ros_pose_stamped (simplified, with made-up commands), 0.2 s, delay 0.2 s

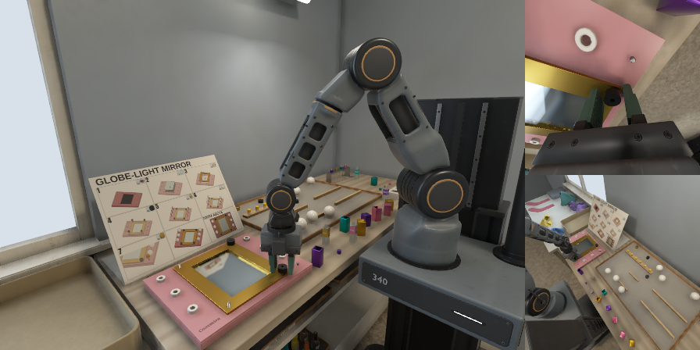R 309 -242 48, 0 1 -100, -55 84 1, 33. Base. Camera 766 179 450, -66 -70 -25, -72 69 -3
pose: {position: {x: 0.3089, y: -0.2422, z: 0.0476}, orientation: {x: -0.285, y: 0.959, z: 0.007, w: 0.001}}
gripper: {position: 0.0329}
base: {forward: 0.0000, left: 0.0000, turn_left: 0.000}

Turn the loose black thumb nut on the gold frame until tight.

pose: {position: {x: 0.3086, y: -0.2423, z: 0.0474}, orientation: {x: -0.664, y: 0.747, z: 0.003, w: 0.001}}
